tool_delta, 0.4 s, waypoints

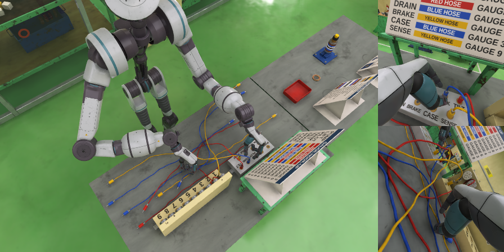R -8 1549 550, -5 89 -46, 92 -14 -37, 20, tips 21 28 153, 23 82 155, 9 54 93. L 348 1477 623, -26 78 -58, -93 -4 36, 14, tips 21 -34 153, 23 -82 155, 9 -54 93. Base. Camera 1580, 0 88 48, 100 0 0

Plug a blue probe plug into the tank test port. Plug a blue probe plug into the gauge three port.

R477505476500500500494t500505500i500500500m500500500 L501500499500500500500t500501499i500500500m500499499
